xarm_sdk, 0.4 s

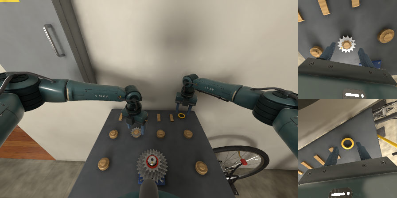R 594 -209 46, 1 0 -100, -29 -96 0, 56. L 460 65 50, 0 -1 -100, -46 -89 1, 72. Base. Head 0 35. Camera 117 0 481, 81 0 -58, 0 -100 0
right.set_servo_cartesian([594.4, -209.4, 46.2, -179.9, -0.3, -17.0])
right.set_gripper_position(431)
left.set_servo_cartesian([459.9, 64.7, 49.9, 179.7, -0.1, -27.2])
left.set_gripper_position(553)
base.move(0.0, 0.0, 0.0)
head.move(0.0, 35.5)

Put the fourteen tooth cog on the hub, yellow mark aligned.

left.set_servo_cartesian([462.1, 65.6, 32.3, 179.6, -0.1, -27.2])
base.move(-0.1, 0.2, 0.0)
head.move(-0.1, 35.5)
